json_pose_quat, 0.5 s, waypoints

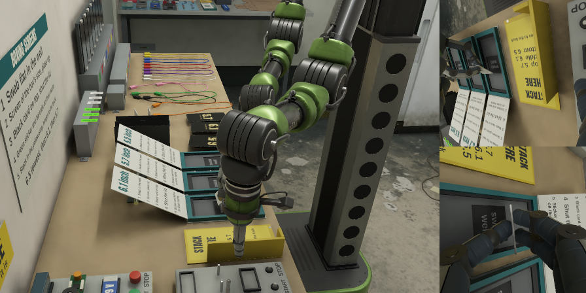R 413 383 858, 61 48 -63, 72 -1 69, 0, tips 0 -7 145, 12 7 146, -12 7 146. L 416 585 942, -24 -60 -77, 29 71 -64, 126, tips 0 75 145, 12 -74 147, -12 -74 147. Base. Camera 590 1213 1463, -15 -85 -50, -99 15 5
{"right": {"position": [0.413, 0.383, 0.858], "rotation": [0.090, 0.573, 0.699, 0.419], "gripper": 0.000, "thumb": [0.000, -0.007, 0.145], "index": [0.012, 0.007, 0.146], "middle": [-0.012, 0.007, 0.146]}, "left": {"position": [0.416, 0.585, 0.942], "rotation": [0.064, -0.179, -0.923, 0.335], "gripper": 0.126, "thumb": [0.000, 0.075, 0.145], "index": [0.012, -0.074, 0.147], "middle": [-0.012, -0.074, 0.147]}, "base": [0.000, 0.000, 0.000]}

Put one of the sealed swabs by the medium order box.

{"right": {"position": [0.412, 0.390, 0.857], "rotation": [0.084, 0.593, 0.689, 0.409], "thumb": [0.000, -0.001, 0.142], "index": [0.012, 0.002, 0.144], "middle": [-0.012, 0.001, 0.144]}, "left": {"rotation": [0.063, -0.179, -0.923, 0.336]}}
